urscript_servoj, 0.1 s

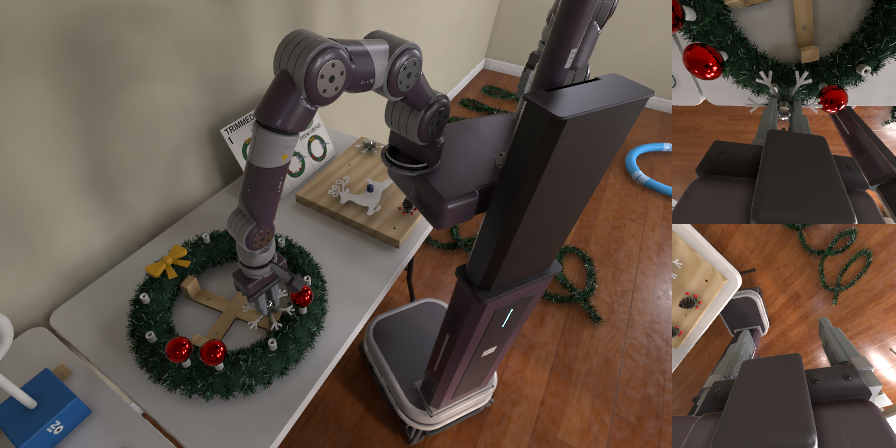R joints 45 9 40 94 0 37 -45, 314 -439 1067, 0 0 -100, 0 -100 0, 94. L joints 106 40 25 92 1 24 -85, -52 572 956, 1 -1 -100, 38 -93 1, 20. Torso joints 831. Base. Camera -548 635 1652, 66 -29 -70, -40 -92 0
servoj([0.7775, 0.1644, 0.7019, 1.6394, 0.0010, 0.6382, -0.7783]) # right
rq_move(0) # right
servoj([1.8563, 0.6911, 0.4341, 1.6031, 0.0098, 0.4208, -1.4805]) # left
rq_move(200) # left
set_torso([0.831])
set_base([0.000, 0.000, 0.0000])

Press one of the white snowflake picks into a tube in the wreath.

servoj([0.7767, 0.1646, 0.7022, 1.6392, -0.0007, 0.6370, -0.7761]) # right
servoj([1.9001, 0.7550, 0.4140, 1.5308, -0.0079, 0.4413, -1.5073]) # left
rq_move(255) # left
set_base([0.000, 0.000, -0.0005])
